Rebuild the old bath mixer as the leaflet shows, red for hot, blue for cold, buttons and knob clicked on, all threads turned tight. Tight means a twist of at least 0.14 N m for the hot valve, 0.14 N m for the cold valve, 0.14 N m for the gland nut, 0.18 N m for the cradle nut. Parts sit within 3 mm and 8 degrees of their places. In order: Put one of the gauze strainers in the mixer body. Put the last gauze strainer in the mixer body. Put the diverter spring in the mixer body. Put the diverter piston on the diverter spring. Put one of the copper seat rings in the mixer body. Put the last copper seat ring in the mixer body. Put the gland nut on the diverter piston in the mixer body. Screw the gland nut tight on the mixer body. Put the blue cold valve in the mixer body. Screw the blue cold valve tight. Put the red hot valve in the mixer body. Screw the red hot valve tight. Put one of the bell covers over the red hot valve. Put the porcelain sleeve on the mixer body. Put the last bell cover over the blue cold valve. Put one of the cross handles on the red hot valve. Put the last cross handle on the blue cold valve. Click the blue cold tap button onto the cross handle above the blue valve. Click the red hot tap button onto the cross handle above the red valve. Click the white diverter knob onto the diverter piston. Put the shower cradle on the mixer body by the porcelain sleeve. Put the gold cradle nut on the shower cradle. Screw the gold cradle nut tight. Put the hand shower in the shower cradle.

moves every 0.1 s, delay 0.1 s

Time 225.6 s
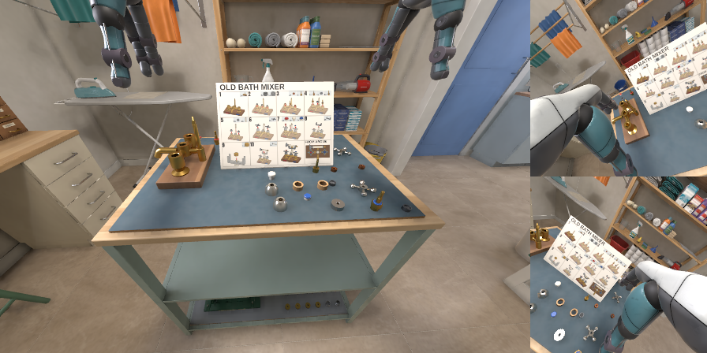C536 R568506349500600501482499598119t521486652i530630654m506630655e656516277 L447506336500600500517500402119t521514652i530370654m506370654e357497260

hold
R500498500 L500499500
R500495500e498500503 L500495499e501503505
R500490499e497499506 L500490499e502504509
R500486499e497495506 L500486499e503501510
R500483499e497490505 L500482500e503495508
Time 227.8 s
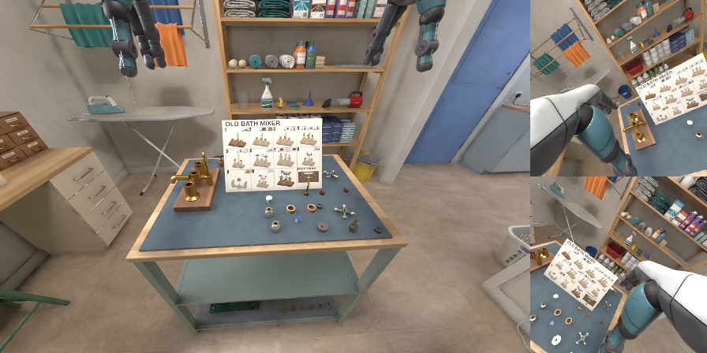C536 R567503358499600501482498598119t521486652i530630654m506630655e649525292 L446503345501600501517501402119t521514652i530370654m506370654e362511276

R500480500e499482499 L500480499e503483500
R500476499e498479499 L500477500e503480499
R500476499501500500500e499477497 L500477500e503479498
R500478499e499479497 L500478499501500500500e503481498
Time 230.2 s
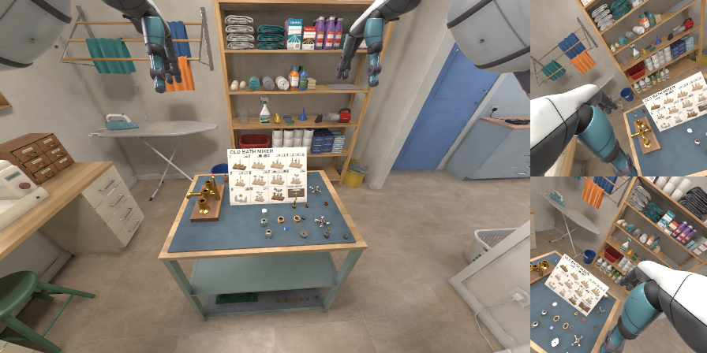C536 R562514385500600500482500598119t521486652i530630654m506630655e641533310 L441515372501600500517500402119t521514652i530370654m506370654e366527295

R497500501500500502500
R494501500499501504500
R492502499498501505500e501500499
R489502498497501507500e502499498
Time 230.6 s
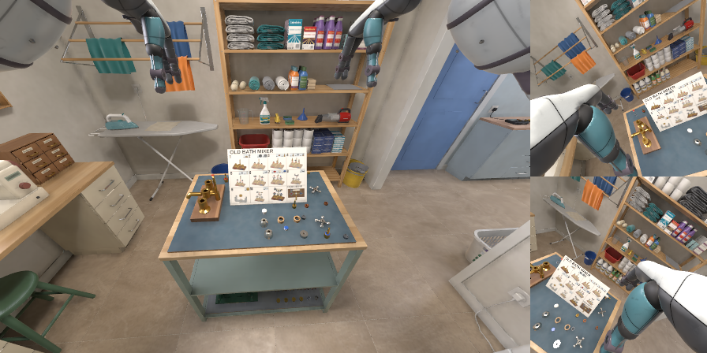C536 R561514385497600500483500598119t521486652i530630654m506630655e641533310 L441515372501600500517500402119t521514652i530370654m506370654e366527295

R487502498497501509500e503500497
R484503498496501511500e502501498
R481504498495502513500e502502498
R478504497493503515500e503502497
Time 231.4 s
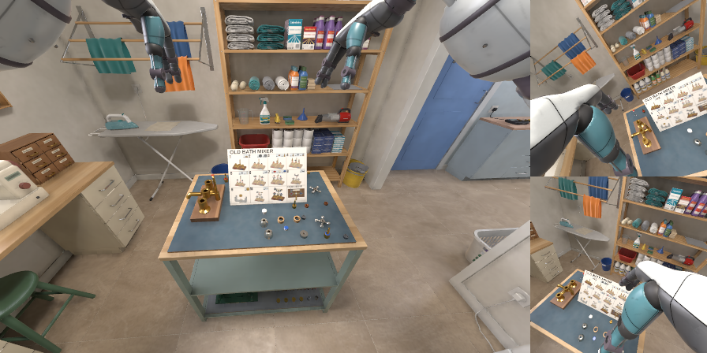C536 R544517382463592486487510599119t521486652i530630654m506630655e642534308 L441514372501600500517500402119t521514652i530370654m506370654e366527295

R473496494485507524500e505503495
R473494494482508525500e505504495
R474491495479509526500e505504495
R474487496476510527500e505502494
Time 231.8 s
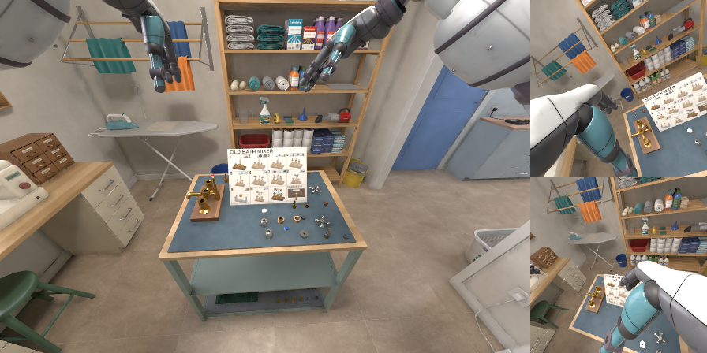C536 R532515380435571473490527596119t521486652i530630654m506630655e643534307 L441514372501600500517500402119t521514652i530370654m506370654e366527295

R477484498474511529500e505504494
R481481502471512529500e506505494
R485480506467512530500e506505494
R490478511464513530500e506504494
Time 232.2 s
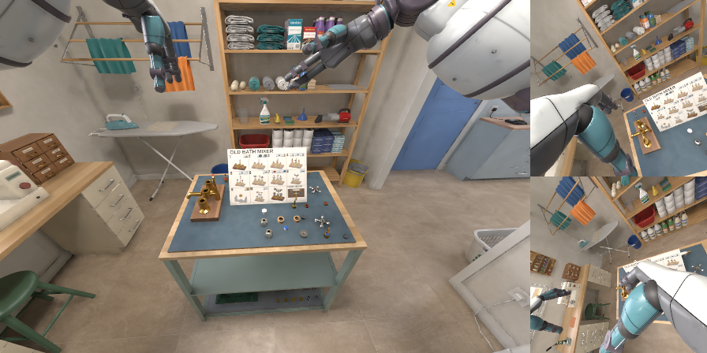C536 R522508379413536466488551585119t521486652i530630654m506630655e645536305 L441514372501600501517501402119t521514652i530370654m506370654e366527295

R495476516462514530500e506504493
R501478522459514530500e506505493
R506481527457514531500e506505493
R513485533454514532500e506505492
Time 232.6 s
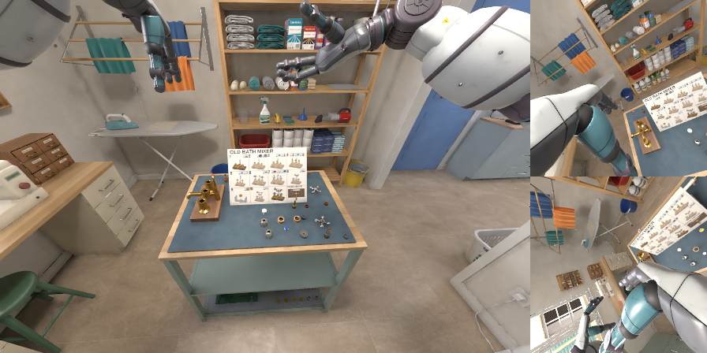C536 R518495385405475483470582549119t521486652i530630654m506630654e647537303 L441514372501600500517500402119t521514652i530370654m506370654e366527295

R519491539452513532500e506505492
R523497544450512533500e505505494
R522508545450511533500e504506496
R514519542451509532500e501509500
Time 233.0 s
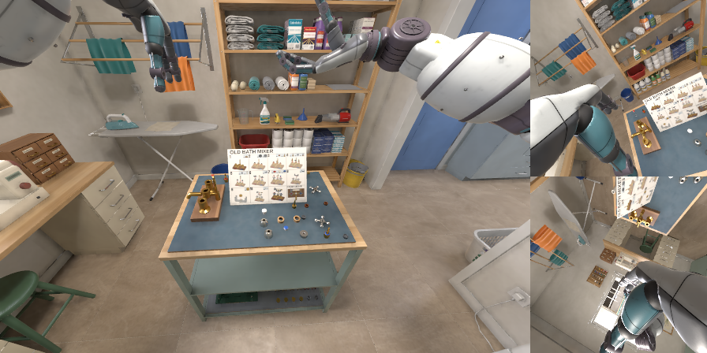C536 R524489400422441522441580508119t521486652i530630654m506630654e649539301 L441514372501600501517501402119t521514652i530370654m506370654e366527295

R500529535454506530500e497511505
R483542527456504528500e491515512
R469554520457502525500e487520516
R460561513458501522500e484523519
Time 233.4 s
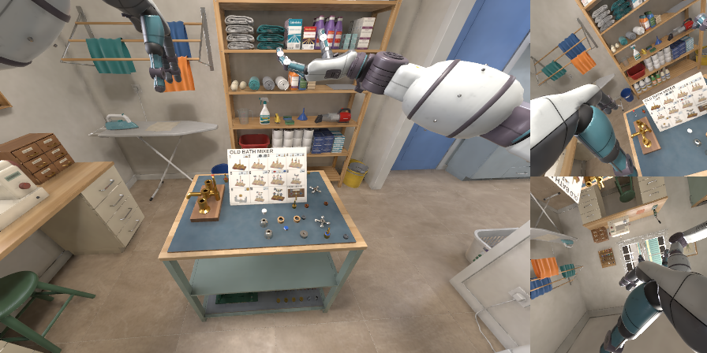C536 R529500420457448574410533471119t521486652i530630654m506630654e647543302 L441514372500600500517500402119t521514652i530370654m506370654e366527295

R460568509457503520500e483523518
R467569507457506517500
R480555507461510513500
R494543507465512509500
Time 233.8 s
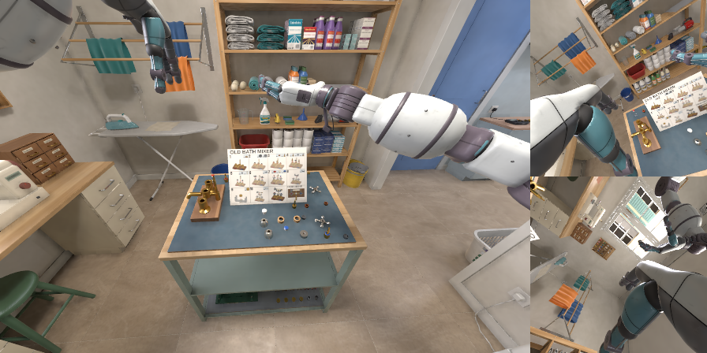C536 R514529426471490595406485470119t521486652i530630654m506630654e641552310 L441515372500600500517500402119t521514652i530370654m506370654e366527295

R502534505469514507500
R508528503470515505500
R510529501470516505500
R514525499471517506500
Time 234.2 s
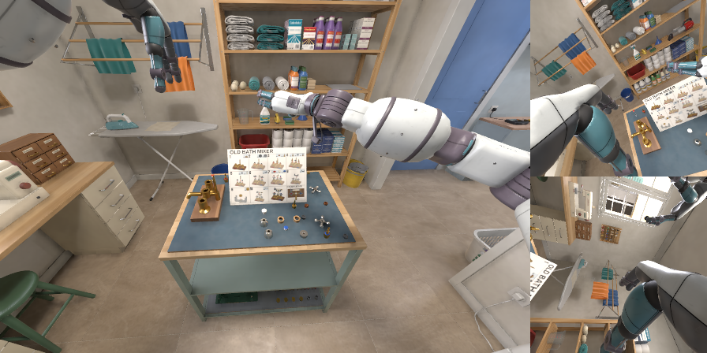C536 R515547429488532594406466500119t521486652i530630654m506630654e638553313 L441514372500600501517500402119t521514652i530370654m506370654e366527295

R518523497471518508500
R523517496472520509500
R526513494472521510500
R526511491473522511500
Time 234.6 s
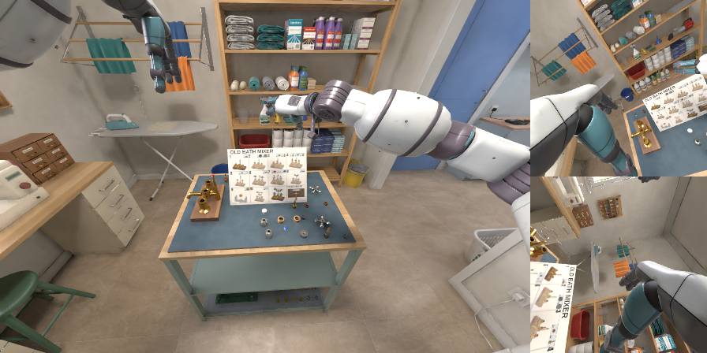C536 R522558427504566575415463537119t521486652i530630654m506630654e637551315 L441515372501600500517500402119t521514652i530370654m506370654e366527295

R525510488475522510500
R523508486476522509500
R521506485478521508500
R520504484479521507500
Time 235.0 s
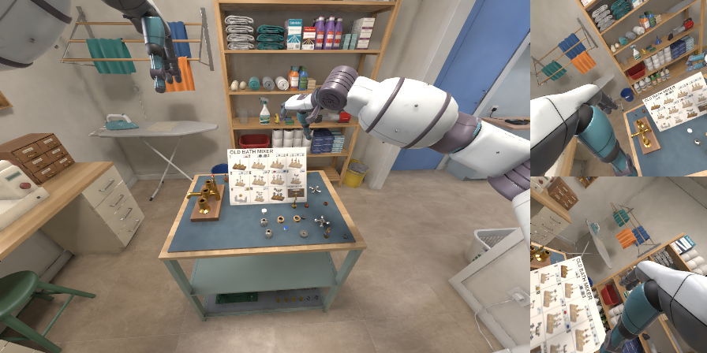C536 R533563420510589544437471572119t521486652i530630654m506630654e636550315 L441515372501600501517500402119t521514652i530370654m506370654e366527295

R518502482480520506500
R516499481481520506500e499486502
R512496484485517505500e500482501
R508493490490512504500e500482500
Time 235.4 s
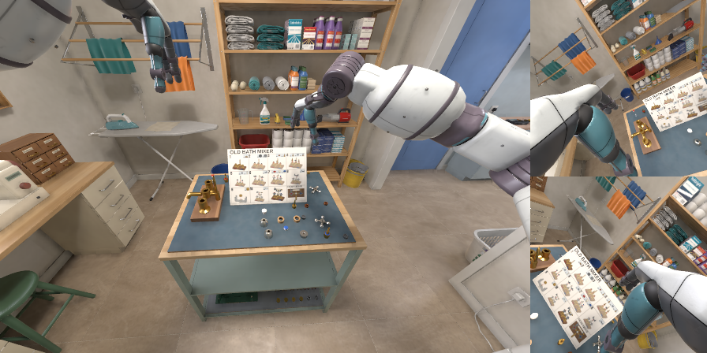C536 R539565413509598518459487590119t521486652i530630654m506630654e636546316 L441515372501600501517500402119t521514652i530370654m506370654e366527295

R503492495494508503500e499484500
R502493498496505503500e500485499
R501495500497504502500e500487499
R501496500498503502500e500489499
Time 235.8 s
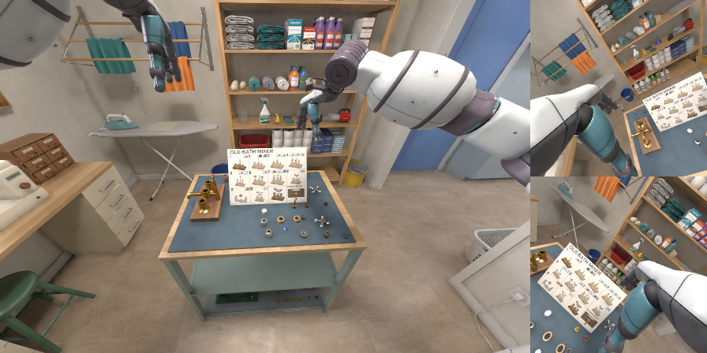C536 R542562408504600503476498597119t521486652i530630654m506630654e636540315 L441514372500600501517501402119t521514652i530370654m506370654e366527295

R501495501499503502500e501490498
R501496500e501491498
R501496500499502501500e501493499
R501496500e501494499
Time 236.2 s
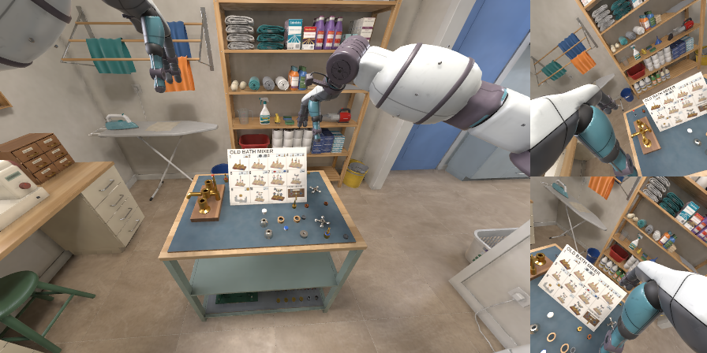C536 R542561408501600501480499598119t521486652i530630654m506630654e637536314 L441514372501600500517500402119t521514652i530370654m506370654e366527295

R501498500499502501500e501496499
R500498500500501501500e501496498
R500498500
hold
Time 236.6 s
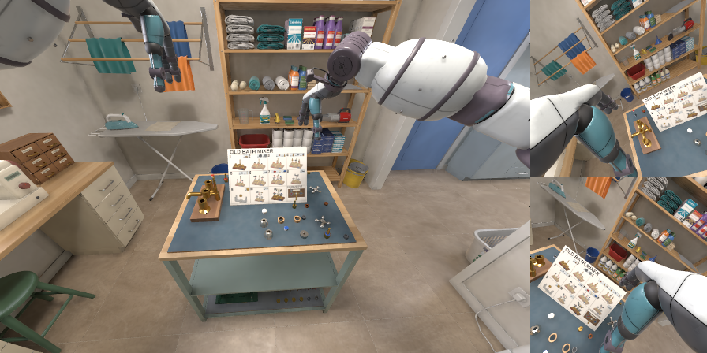C536 R543559407500600500482500598119t521486652i530630654m506630654e637533314 L441514372501600501517500402119t521514652i530370654m506370654e366526295

hold
hold
hold
hold
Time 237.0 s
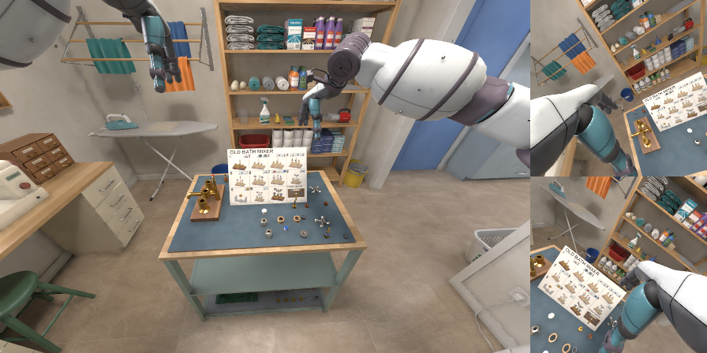C536 R542559408500600500482500598119t521486652i530630654m506630654e637533314 L441514372500600501517500402119t521514652i530370654m506370654e366527295

Ri498500500m500488500
Ri495500500m500459491
Ri493500499m501434465
Ri494500499m502441445
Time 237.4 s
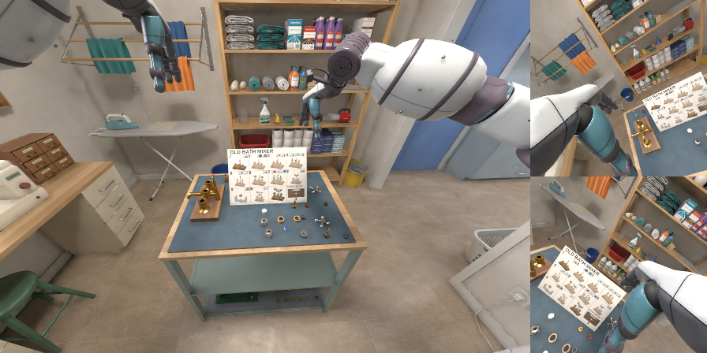C536 R542559408500600500482500598115t521486652i528629653m506615654e637533314 L441514372501600501517500402119t521514652i530370654m506370654e366527295

Rm499468453
Ri497502499m501488472
Ri499501500m502497489
Ri499500500
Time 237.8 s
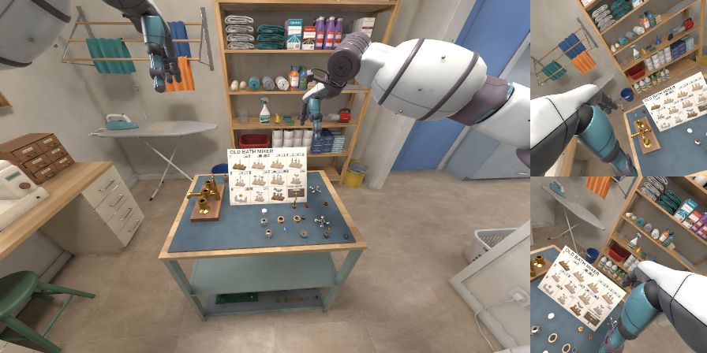C536 R542559408500600500482500598086t522486652i522629653m507556598e637533314 L441514372501600501517500402119t521514652i530370654m506370654e366527295

Rt500501500i499494502
R503506498500502500500t500504501i499488502 L496505496500501500500e493499492
R508514495500503500500t500507501i500486501 L490511491500502500500e483497481
R514526489500505500500t500509501i500487500 L482520484500504500500e470495466
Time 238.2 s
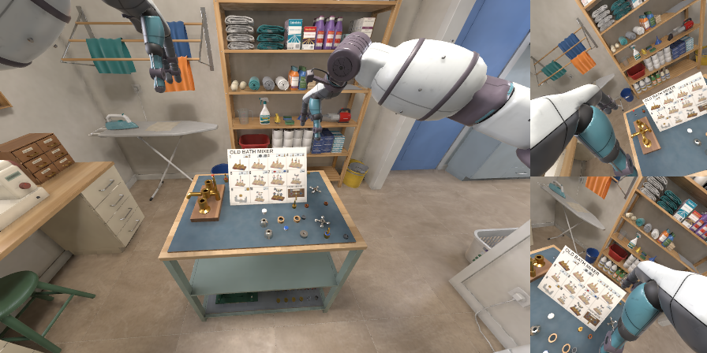C536 R543560407500600500483500598081t522488652i521624654m509555593e637533313 L440515372500600500517500401119t521514652i530370654m506370654e365527294

R518533485500507500500t500510501i500490500 L475526478500505500500e465503459
R522541482500509500500t500511500i500490500 L471532473500507500500e464516457
R524543481500509500500t500511500i500490495 L469534471500508499500e465525455
R525549481499510500500t500511500i501490490 L467539472500508499500
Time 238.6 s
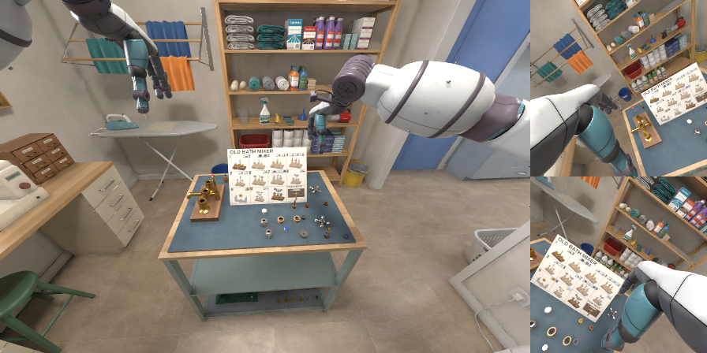C536 R550572402500600500492499600062t522499654i521608655m509555593e643538307 L431525364499600501510501401119t521514652i530370654m506370654e352528280

R525548482500510500500t500509499i502490485 L467538472500507499500e470532452
R525547482500510500500t500510493i503491485 L467537471499507499500
R526547481500510500500t501511486i502491491 L467538471499507500500
R526547480499510500500t502511481i502491496 L467538471499508500500
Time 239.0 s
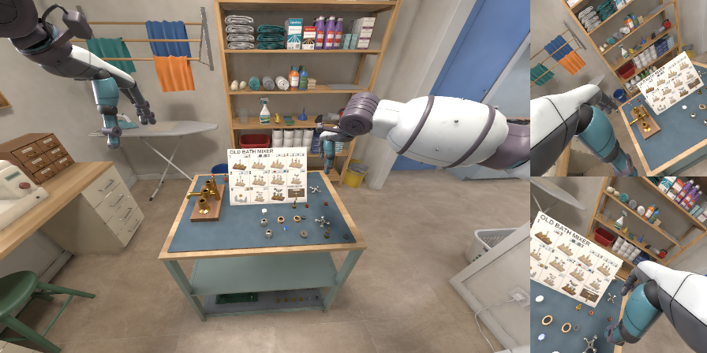C536 R560592394500600501506499600041t522513652i524593639m509555593e651545297 L418540352500600501499501400119t521514652i530370654m506370654e339540260

R525547480499509499500t501509486i500497499e513509480 L468538470499508500500
R525547481500509499500t501508493i501497500e511507481 L467537471499508499500
R525547482500510500500t500509498i500497500 L467537471500507499500
R525548481500510500500t500499503i501496499m500500499 L467538471500507499500
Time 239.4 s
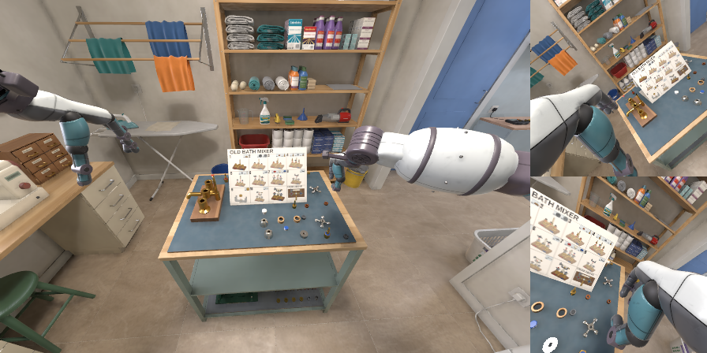C536 R569609388500600500518500598026t524525634i525587635m509555593e657549289 L407554342500600501489501401119t521514652i530370654m506370654e331546235

R526548481499510500500t500495501i500499499m499500500 L468539471499507500500
R526548481500510500500t500496499i500499500 L468538471499508500500
R526548481500510500500t500503498i500500501 L468537472500508500500
R525548481500509499500t500503499 L469535473500507500500
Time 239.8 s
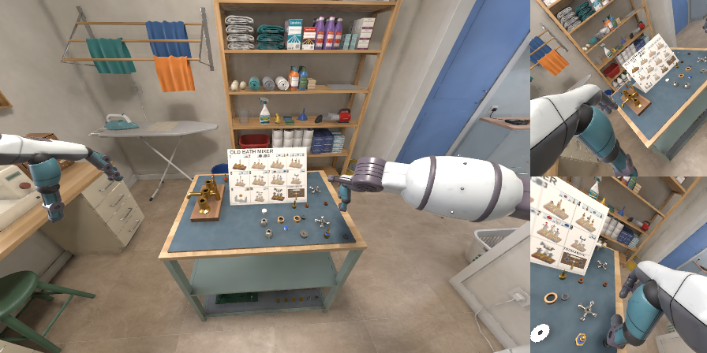C536 R581630379500600500533500594024t524525635i526584635m508555593e660553282 L392571329500600501478501403119t521514652i530370654m506370654e329546208

R524547482500509499500t500504499m501500500 L472532475500506499500
R521546484500509500500i500499499e502505495 L477527479499505499500
R519543486500508500500t501508498i501493497m501500497 L481522484499504500500
R514536491500505500500t500501500i500501500m499500500 L487515490500503500500
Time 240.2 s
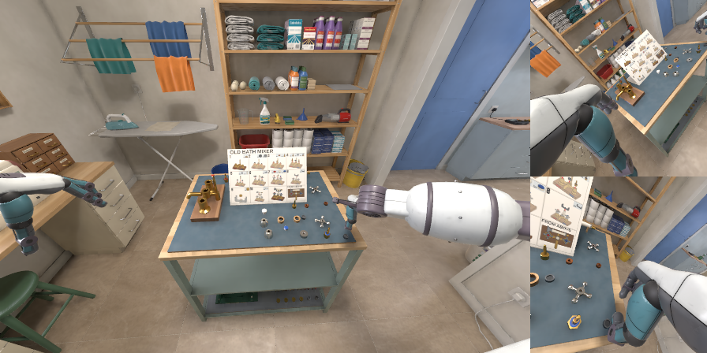C536 R589648373500600500544500590020t524529633i526584636m508555593e662556278 L381583320500600501469501405119t521514652i530370654m506370654e331540189

R508531494500503500500t500501501m500500501 L492509494
R503521497i499504501
R501513499 L499501499
Rt500501500
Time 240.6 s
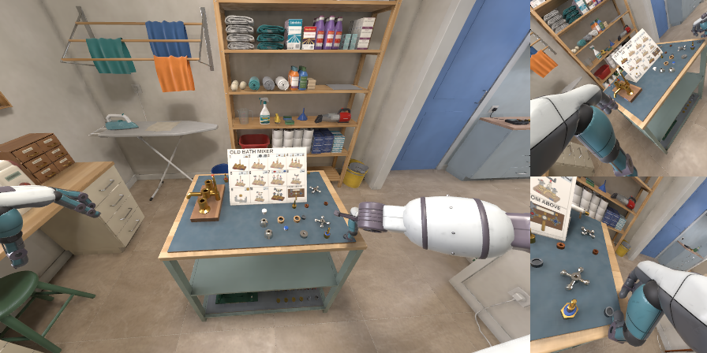C536 R594663369500600500550500587017t524532633i526584635m509554593e661559278 L376589316501600501466501406119t521514652i530370654m506370654e332538183

R500502500
hold
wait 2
R498508502
R497517503
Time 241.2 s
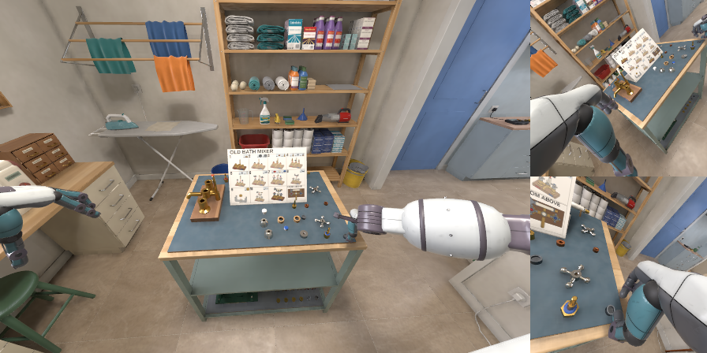C536 R594664369500600500550500587016t524533634i526584635m509555593e661559278 L376589316501600501466501406119t521514652i530370654m506370654e332538183

R498523502
R499521501
R500515500 L500500500
R501509499
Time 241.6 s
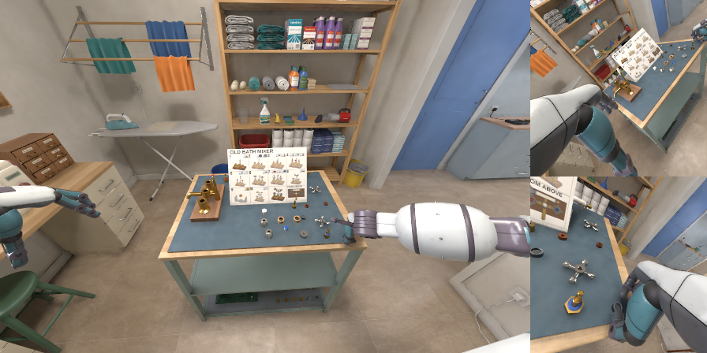C536 R593672370500600500550500587016t524533634i526584635m509555593e659562281 L377589316500600501466501406119t521514652i530370654m506370654e332538183

R500504500
Ri500501501
hold
Rt500499500i500501502
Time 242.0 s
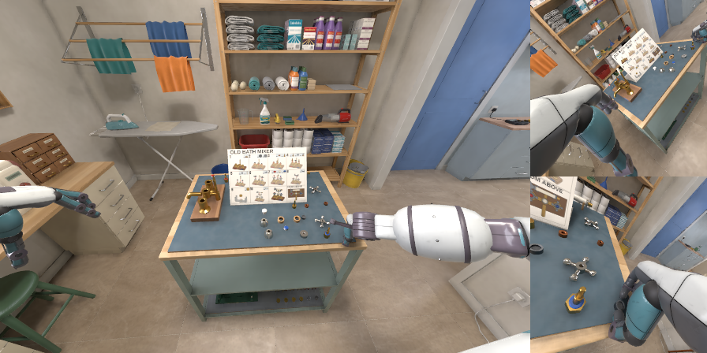C536 R594673370500600501550499587015t524533633i526583634m509555593e659563282 L376589316501600501466501406119t521514652i530370654m506370654e332538184

hold
R500502499i500501501
R500498499499500500500t500502500i500499501m500500499
R500497500t500505499i500497500m500499496
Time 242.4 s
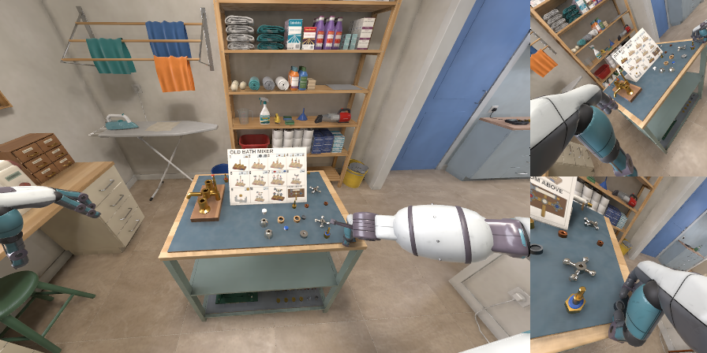C536 R594673370500600501550499587016t524533633i526583634m509555593e659563282 L376589316501600501466501406119t521514652i530370654m506370654e332538184

Rt500506499i500496499
R500498500t500505498i500496498m500500496
Rt500497501i500501501m500500499
Rt500499501i500498501m500501504
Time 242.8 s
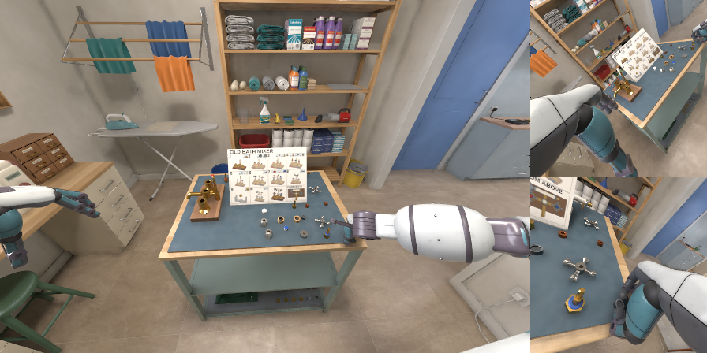C536 R593672369500600500550500587008t524538632i526579633m509554589e659563281 L376589316500600501466501406119t521514652i530370654m506370654e332538183

Rt500501502i500497502
hold
R500500500t500504500i501495500
Rt500499500i501498500
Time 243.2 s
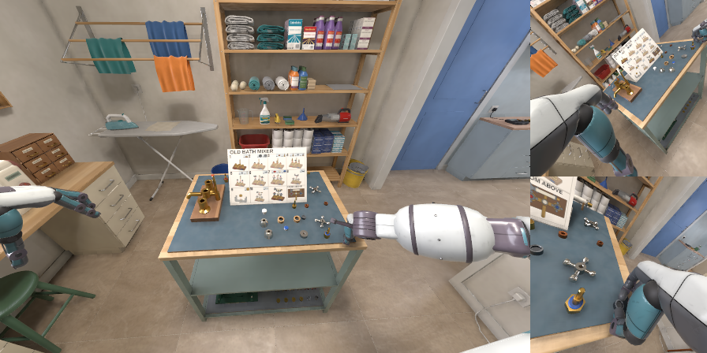C536 R594672370500600500550500587008t524538634i526577636m509555593e659563281 L376589316500600501466501406119t521514652i530370654m506370654e332538183

Rt500501499i500498499m500500499
R500500500t500504498i500497498m500499496
Rt501506497i501496497
Ri501496498m500500496
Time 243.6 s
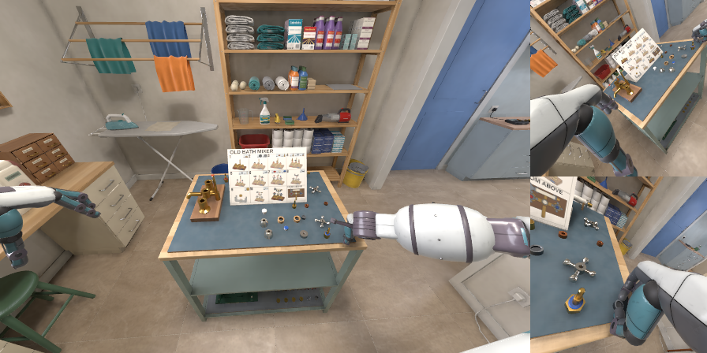C536 R593672370500600500550500587006t524539633i527575635m509554591e659563281 L376589316500600501466501406119t521514652i530370654m506370654e332538183

Rt500503499i500497499m500500496
R500498500m500500496
R500494500t500504499i500496499m500500496
R500486500t501505499i501495499m500500496
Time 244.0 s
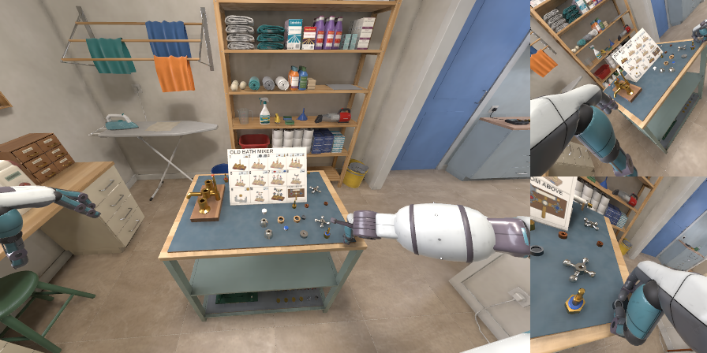C536 R593671369500600500550500587005t524540633i527575635m509554586e659563281 L376589316501600501466501406119t521514652i530370654m506370654e332538183

R500477500m500500496
R496467501t501506498i501495498m500500496
R489459502500501500500i501495498
R477458505m500501498
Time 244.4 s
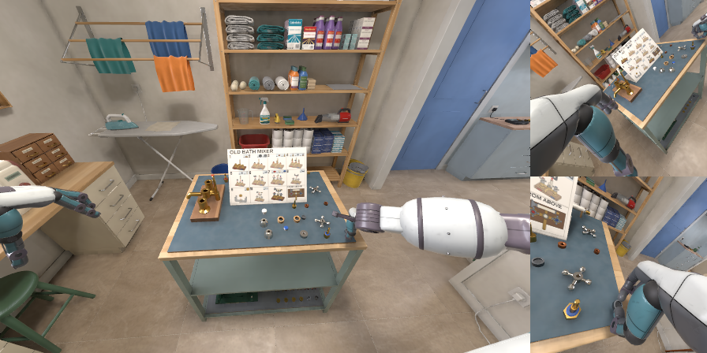C536 R592661370500600500550500587005t524540634i527574635m509554581e661560279 L376589316500600501466501406119t521514652i530370654m506370654e332538183

R463466508
R450476511499501500500e479505538
R443484513e472508546
R442489513e468510548
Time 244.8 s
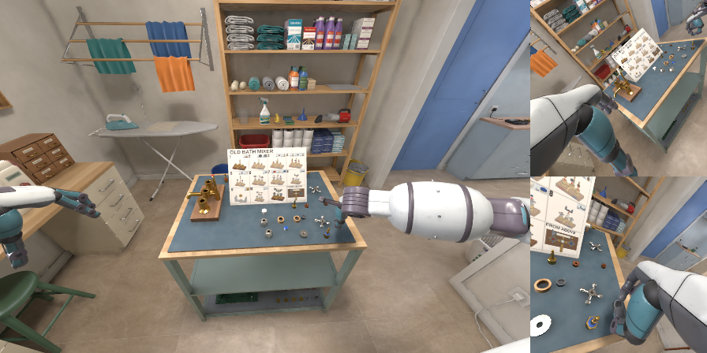C536 R577648373499600500552500586005t524540634i527574635m509555579e657560286 L376589316500600501466501406119t521514652i530370654m506370654e332538184

R442491512500501499500e464512547
R442494511500502500500e461513546
R441494512e458512545
R442498512e456512543
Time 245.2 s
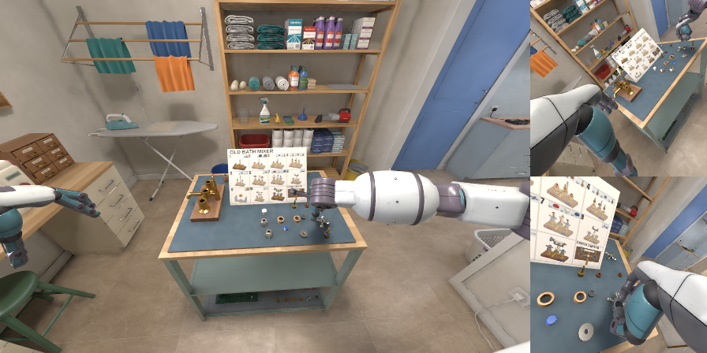C536 R556645378500600500553500585005t524540634i527574635m509555579e644564305 L376589316500600501466501406119t521514652i530370654m506370654e332538183

R441497512500501499500e453511541
R442495513e451509538
R442497512500501500500e450509535
R442498511e449509532
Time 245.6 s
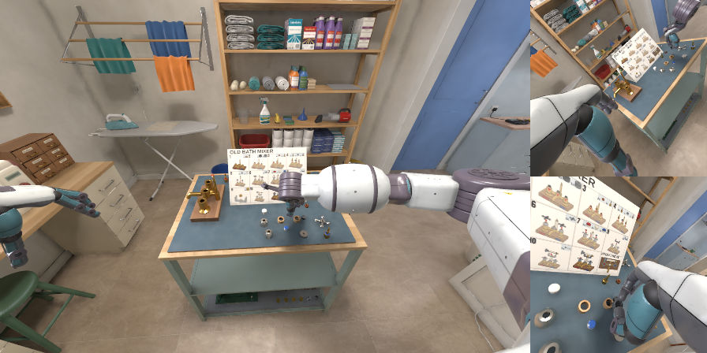C536 R530643383500600500554500584005t524540634i527574635m509555579e625568322 L376589316500600501466501406119t521514652i530370654m506370654e332538183

R442496512500501500500e447508529
R442496512e446506527 L500499500
R442497512500501500500e445506524
R442497512e445505521
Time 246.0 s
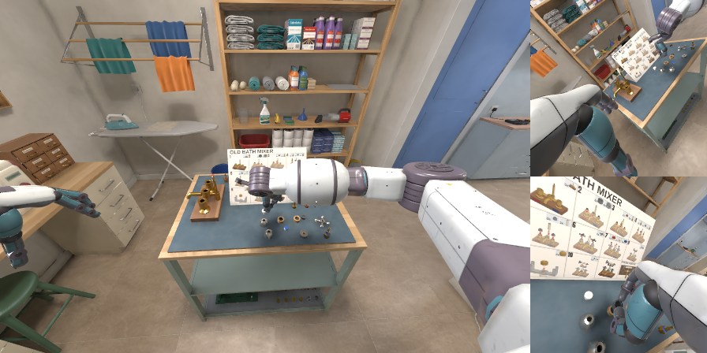C536 R506642388500600499556500583005t524540634i527574635m509555579e604571334 L376589316500600501466501406119t521514652i530370654m506370654e332538183

R441495513501501500500e444503518
R442496511501501500500e443503515
R442497511e443503513
R442496512501501501500e442501510
